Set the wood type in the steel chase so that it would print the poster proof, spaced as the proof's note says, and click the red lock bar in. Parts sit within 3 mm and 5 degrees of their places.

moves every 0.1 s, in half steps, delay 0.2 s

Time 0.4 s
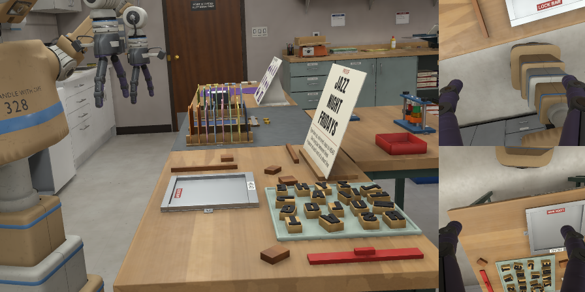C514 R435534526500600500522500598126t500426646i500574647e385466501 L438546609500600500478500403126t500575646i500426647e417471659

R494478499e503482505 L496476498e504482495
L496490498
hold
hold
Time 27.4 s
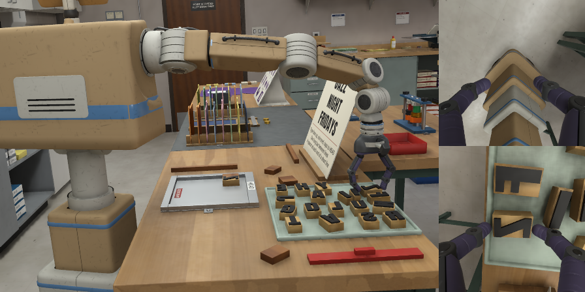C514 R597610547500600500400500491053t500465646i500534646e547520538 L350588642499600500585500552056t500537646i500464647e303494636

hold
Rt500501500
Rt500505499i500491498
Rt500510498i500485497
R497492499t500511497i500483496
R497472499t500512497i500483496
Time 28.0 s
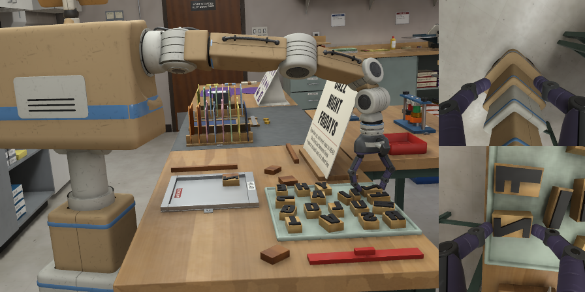C514 R597610547500600500400500491046t500468646i500531646e547520538 L350588642499600500585500552056t500537646i500464647e303494636

R493454500t500512497
R474454508500504500500
R450464519500508500500
R426476534500508500500e489486430
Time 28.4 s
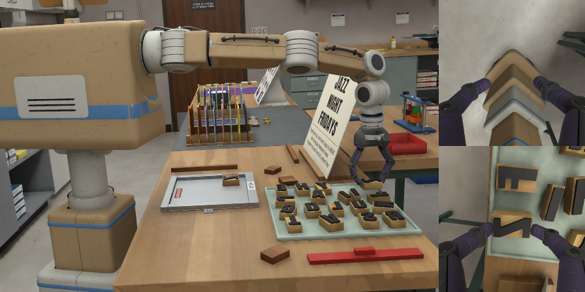C514 R597604548500600500400500492045t500469646i500531646e547517536 L351588642499600500585500552056t500537646i500464647e303494636

R408484546501506502500e488496443
R396488554501504502500
R389488561
R389490561501496502500
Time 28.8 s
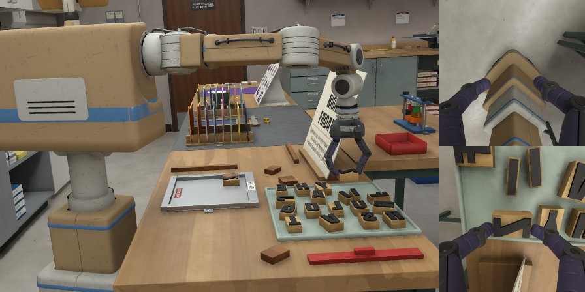C514 R578600558501600500400501497045t500469646i500531646e544513519 L350588642499600500585500552056t500537646i500464647e303495636

R388492562501492502500
R386496564501490504500
R387498565501488504500
R390498566499484503500
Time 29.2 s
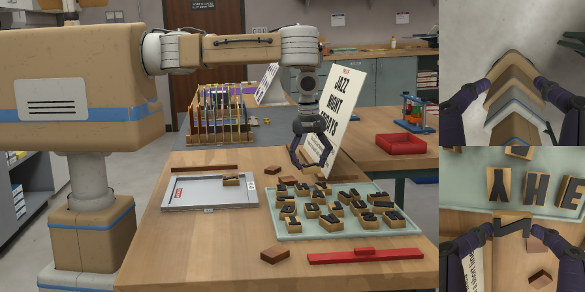C514 R554598571502600500400502493045t500469646i500531646e545513521 L350588642499600500585500552056t500537646i500464647e303495636

R388500567499482503500
R391500567499480503500e512510596
R394502568499478503500e505502610
R394504568499476503500e495490624
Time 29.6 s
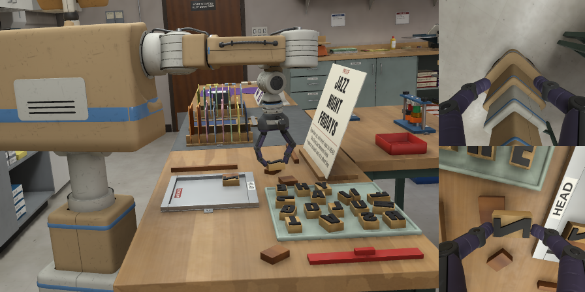C514 R534599583501600500402501482045t500469646i500531646e547515533 L350588642499600500585500552056t500537646i500464647e303494636

R394504568501474502500e482480633
R394504568501470502500e466470637 Le500498500
R395506567501466502500e448464637 Le503498501
R406508562500464500500e443476622
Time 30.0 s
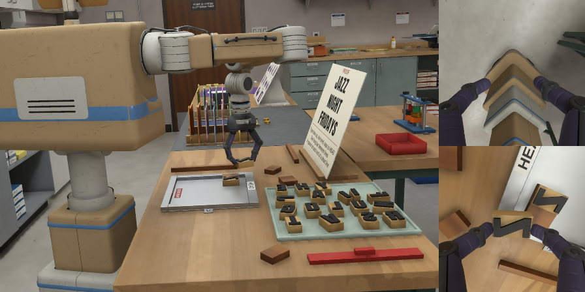C514 R508600600501600500408501461045t500469646i500531646e543512566 L350588642499600500585500552056t500537646i500464647e304494636

R418506554500468500500e445494596
R435506540501474502500e456502567
R456504525501480502500
R477500513501488502500
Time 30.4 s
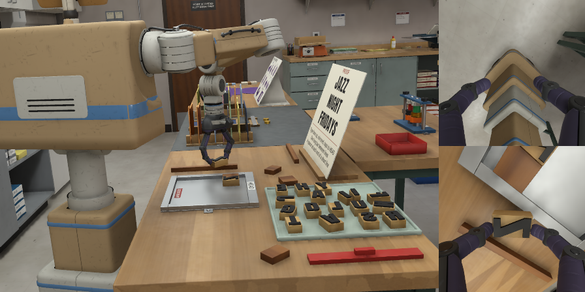C514 R491602611501600500419501441045t500469646i500531646e531509588 L350588642499600500585500552056t500537646i500464647e304494636

hold
hold
hold
hold
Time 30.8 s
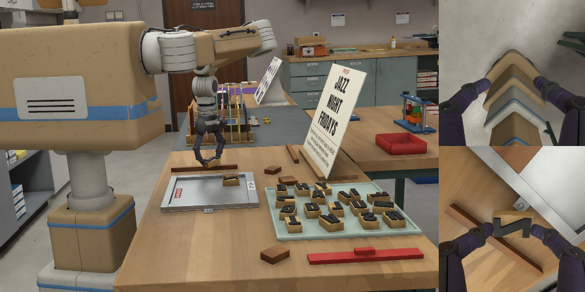C514 R488603613500600500423501437045t500469646i500531646e529509590 L350588642499600500585500552056t500537646i500464647e303494636

hold
R502498496
R504498495
hold
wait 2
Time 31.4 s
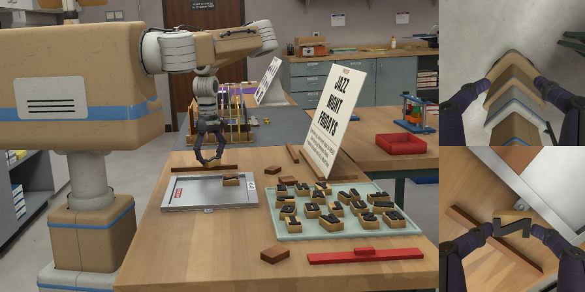C514 R488603613500600501422501437045t500469646i500531646e529509589 L350588642499600500585500552056t500537646i500464647e303494636

B501500498
B502502490
B505505478
B508507465
B510509454
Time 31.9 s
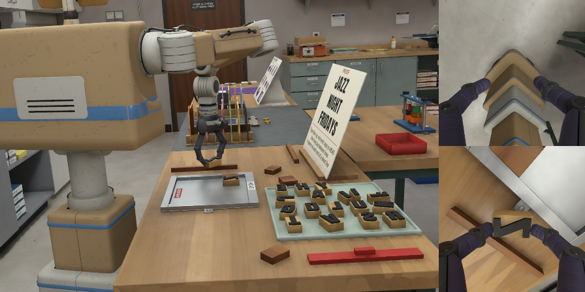C514 R489603612500600501422501438045t500469646i500531646e529509589 L351588643499600500586500551056t500537646i500464647e304494638

B513511444
B515513437
B517514429
B517514425
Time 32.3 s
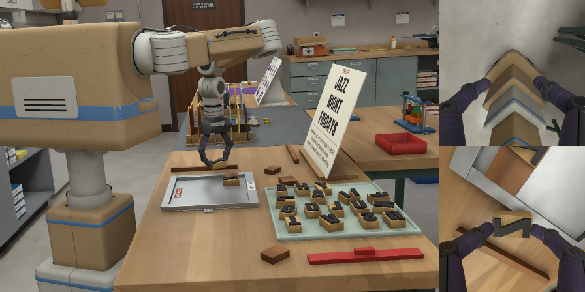C514 R494603605500600501413501451045t500469646i500531646e531509573 L363588657499600500593500537056t500537646i500464647e318494662

B517514424
B518515424
B518515426
B517514428
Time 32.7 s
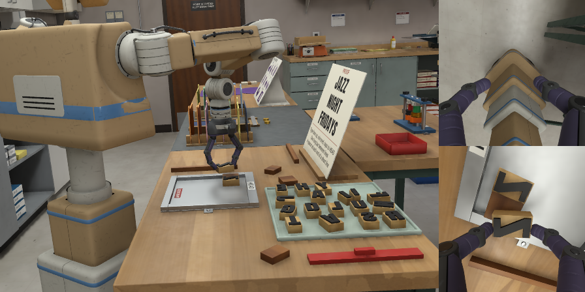C514 R500603592501600500404501471045t500469646i500531646e528509553 L384588672500600500599500516056t500537646i500464647e341494687

B515512436
B513511443
B510509454
R499496498 B508507466
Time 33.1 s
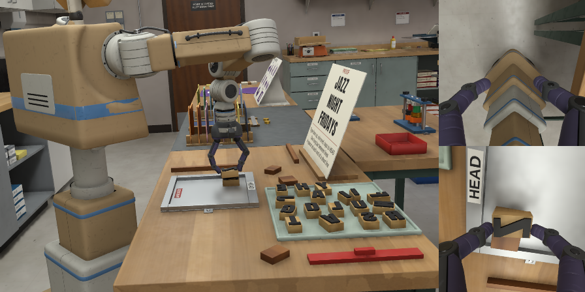C514 R502603580501600500400501492045t500469646i500531646e522509536 L405588683500600501600500495056t500537646i500464647e366494705

B505504477
B502502489
hold
hold
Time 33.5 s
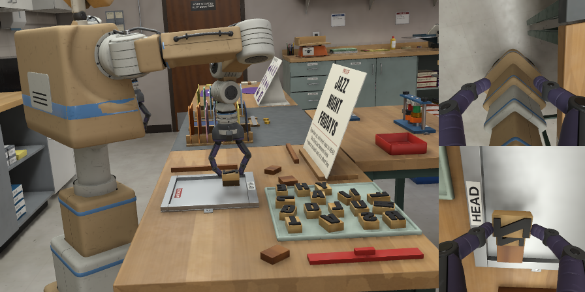C514 R503603575501600500400501501045t500469646i500531646e519509530 L416588686500600501599500485056t500537646i500464647e376494711

hold
hold
R499496506
R501498512498498501500
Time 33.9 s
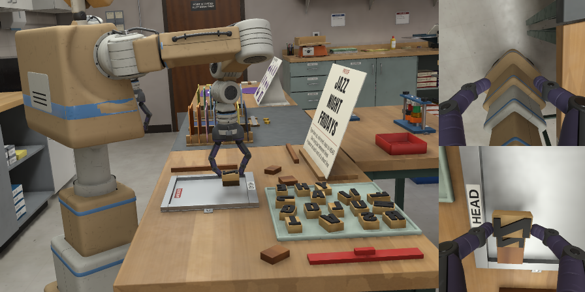C514 R503603575501600500400501501045t500469646i500531646e519509530 L416588685500600501599500486056t500537646i500464647e376494711

R500512510
R497526502
R498530501
R499528503
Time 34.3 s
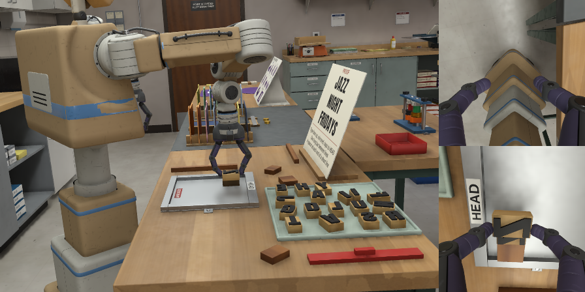C514 R503605577500600499400500500045t500469646i500531646e519511533 L416588686500600501599500486056t500537646i500464647e376494711

R499518503
R498508501
R498502501
hold
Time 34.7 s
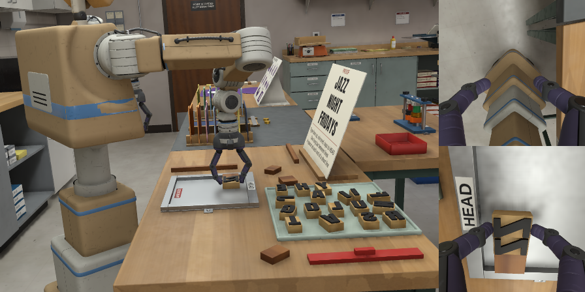C514 R503610577500600499400500500045t500469646i500531646e519514534 L416588685500600501599500486056t500537646i500464647e376494711

hold
Rt500509498i500487497
Rt500503499i500496499
Rt500499500i500501500
Rt500497500i500503500
Rt500496500i500503500
hold
Ri500502500
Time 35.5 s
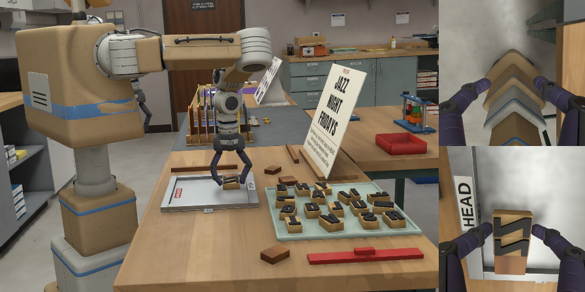C514 R503610577500600499400500500049t500467646i500533646e519514535 L416588685500600501599500486056t500537646i500464647e376494711

hold
R498494497
R498476497
R501460494500502500500
R514456478500510500500
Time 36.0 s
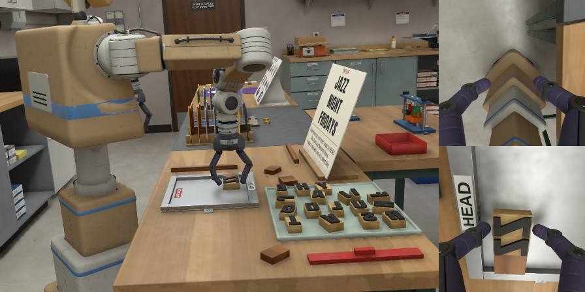C514 R503610577500600499400500500054t500464646i500535646e519513534 L416588685500600501599500486056t500537646i500464647e376494711

R530458455500520500500
R547468427500534500500
R562478407500544500500
R572484393500550500500e475494393
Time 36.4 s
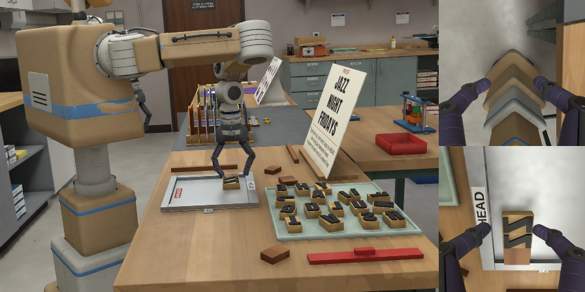C514 R506602573500600500400500508054t500464646i500535646e519509527 L416588686500600501599500486056t500537646i500464647e376494711

R576486388500552500500e469494398
R574488389499552498500
R574492389499552498500
R575496386497554499500
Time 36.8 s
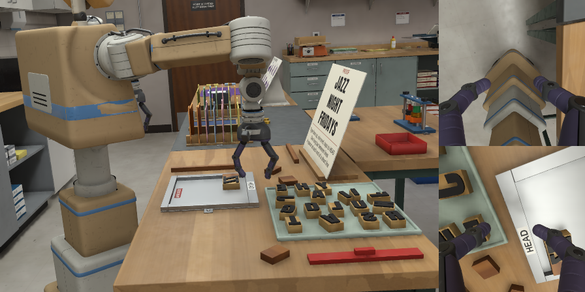C514 R524598548500600500412499547054t500464646i500535646e513508498 L416588685500600501599500486056t500537646i500464647e376494711

R576498388497554499500
R576500388499552498500
R574504391499550498500
R570506397498550497500
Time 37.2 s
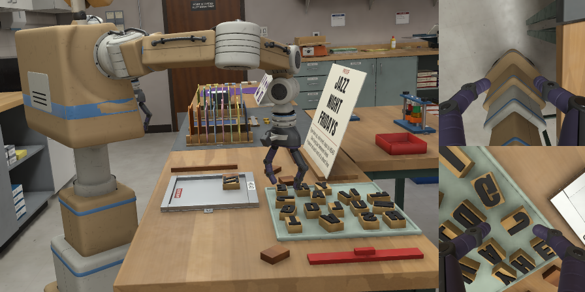C514 R541598524499600500437499578054t500464646i500535646e507510487 L416588685500600501599500486056t500537646i500464647e376494711

R562506409498544497500
R547504434498532497500
R533502456496522498500
R517500479
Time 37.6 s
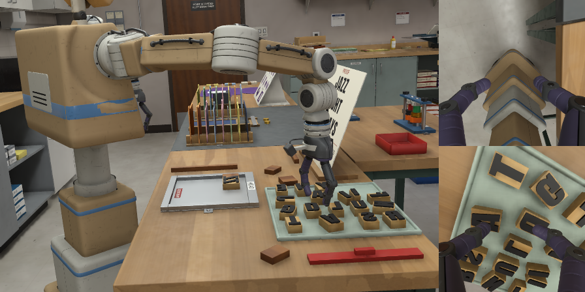C514 R555600503499600501467499594054t500464646i500535646e508512489 L416588685500600501599500486056t500537646i500464647e376494711

hold
R498496501499500498500
hold
hold
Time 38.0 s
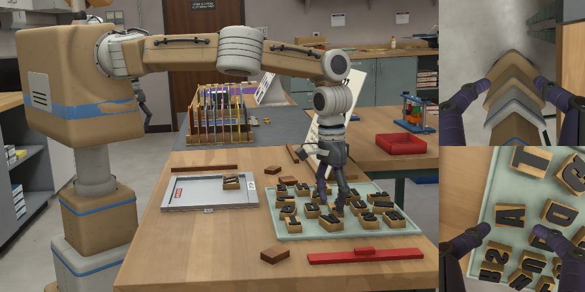C514 R559600499500600500474500596054t500464646i500535646e509512491 L416588685500600501599500486056t500537646i500464647e376494711

hold
R497496502
R495496503
hold
hold
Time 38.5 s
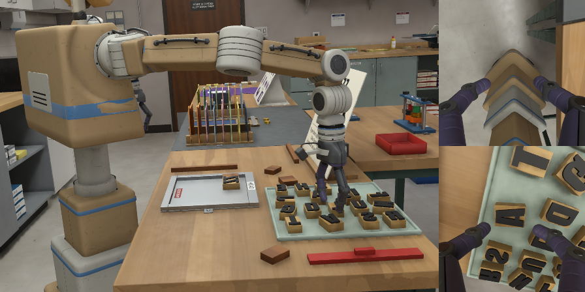C514 R559600499500600500474500596054t500464646i500535646e509512491 L416588685500600501599500486056t500537646i500464647e376494711

hold
R494516495500502500500
R493536490500504500500e505510507
R495544493
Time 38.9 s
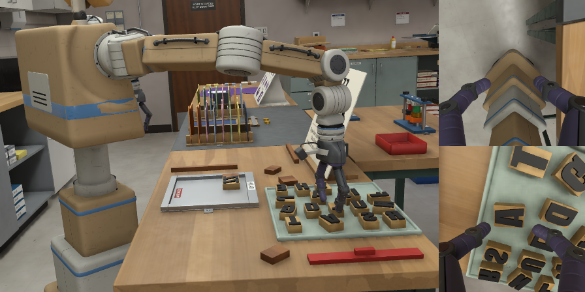C514 R559602499500600500474500597054t500464646i500535646e509513491 L416588685500600501599500486056t500537646i500464647e376494711

R497538499
R497520499
R497504499
hold
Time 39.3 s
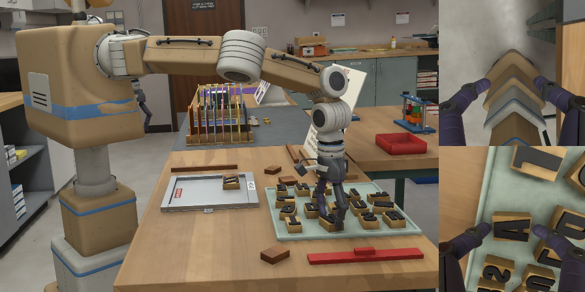C514 R559610498500600500475500597054t500464646i500535646e510515492 L416588685500600501599500486056t500537646i500464647e376494711

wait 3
Rt500504500i500495500
hold
Rt500504500
Rt500504500i500500501
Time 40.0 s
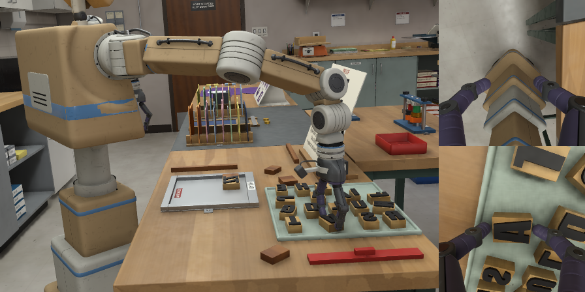C514 R559610498500600500475500597051t500466646i500534646e510515492 L416588685500600501599500486056t500537646i500464647e376494711

Rt500503500i500495500
Rt500507499i500488498
Rt500510498i500481495
hold
R496484501t500512497i500482495
R496460501i500483496
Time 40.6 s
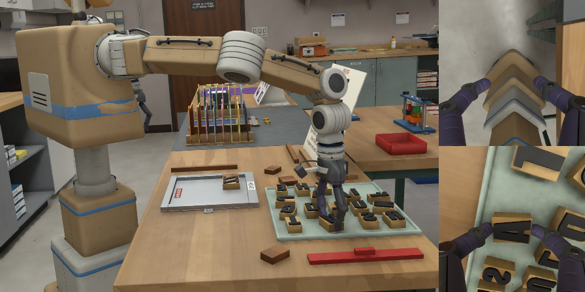C514 R558610498500600500475500597046t500468646i500531647e510515492 L416588685500600501599500486056t500537646i500464647e376494711

R490448510500494500500
R476456529500484500500
R458468553500474500500
R440478572500462500500
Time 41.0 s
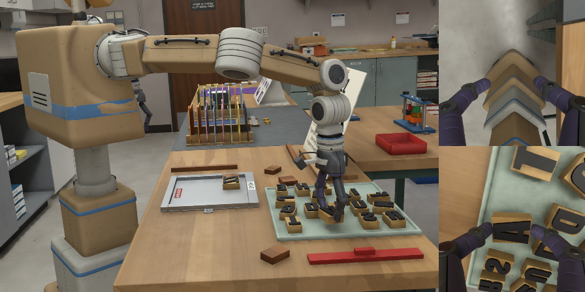C514 R558604499500600500474500597045t500468646i500530646e509513490 L416588685500600501599500486056t500537646i500464647e376494711

R427482589500452500500
R421486597501448502500
R421490597501448502500e509492513
R419494601501446502500e520486525
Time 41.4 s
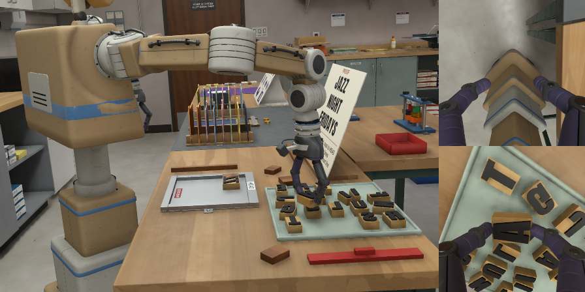C514 R546599513501600499449501586045t500468646i500530646e505511485 L416588685500600501599500486056t500537646i500464647e376494711

R418496600501446502500
R420500599499446503500
R418504600501446504500
R418508600502446503500
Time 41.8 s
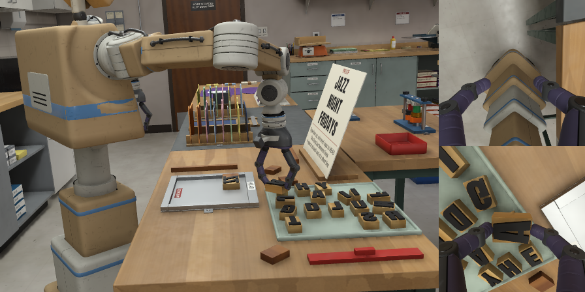C514 R527598536502600499417502555045t500468646i500530646e510509493 L416588685500600501599500486056t500537646i500464647e376494711

R420510596501450502500e538496595
R429512587501454502500e531496602
R441510570501462502500
R458508548501472502500
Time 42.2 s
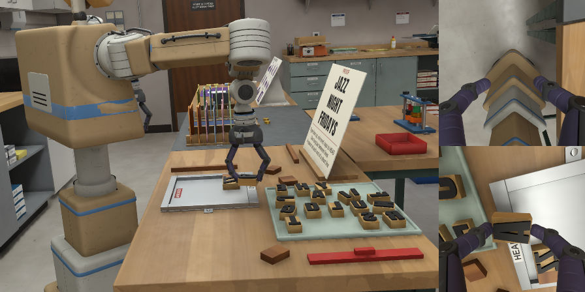C514 R513600554501600499403501524045t500468646i500530646e516508507 L416588685500600501599500486056t500537646i500464647e376494711

R473504531501482502500
hold
R496498501
hold
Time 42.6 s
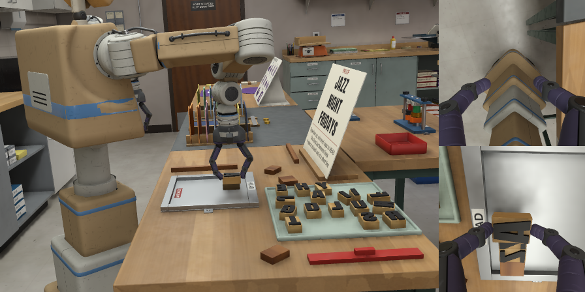C514 R503602566501600500400501502045t500468646i500530646e519509522 L416588685500600501599500486056t500537646i500464647e376494711

hold
hold
hold
R501498497
hold
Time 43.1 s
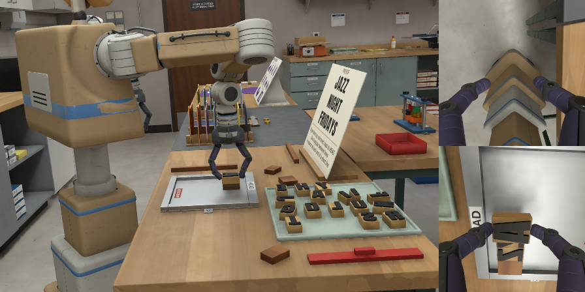C514 R503602566500600500400500502045t500468646i500530646e519509522 L416588685500600501599500486056t500537646i500464647e376494711

R501496497
hold
hold
R496514501
